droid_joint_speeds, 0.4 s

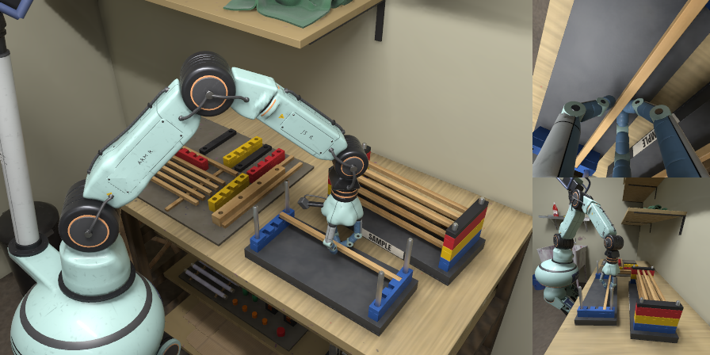R joints 39 33 92 5 51 -45, 385 -336 67, -7 1 -100, 100 6 -7, 9, tips 0 -18 147, 6 7 145, -7 7 145. Torso joints 220. Base. Camera -426 -884 1033, 57 55 -61, 67 -74 -4

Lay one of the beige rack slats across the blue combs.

[0.00, 0.00, 0.00, 0.00, 0.00, 0.00, 0.87, 0.000, -0.012, 0.001, 0.011, 0.008, 0.000, -0.013, 0.005, 0.000, 0.000, 0.000, 0.000, 0.000]
